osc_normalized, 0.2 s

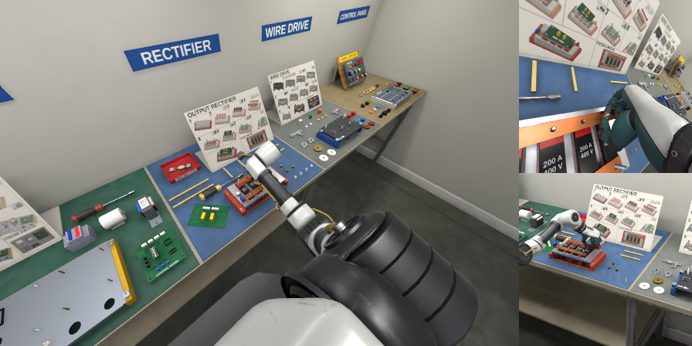R 501 -451 66, 2 -2 -100, 77 -64 3, 3, tips 18 34 106, 19 57 108, 6 45 62, -10 43 56, -22 42 51. Base. Head -40 48. Camera 52 -55 699, 51 -43 -74, -64 -77 0

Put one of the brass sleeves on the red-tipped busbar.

[0.000, 0.000, 0.000, 0.000, 0.000, 0.000, 1.00, 0.000, 0.000, 0.000, -0.004, 0.011, 0.007, 0.000, 0.000, 0.000, 0.000, 0.000, 0.000, 0.000, 0.000, 0.000, 0.000, 0.000, 0.000, 0.000, 0.000]
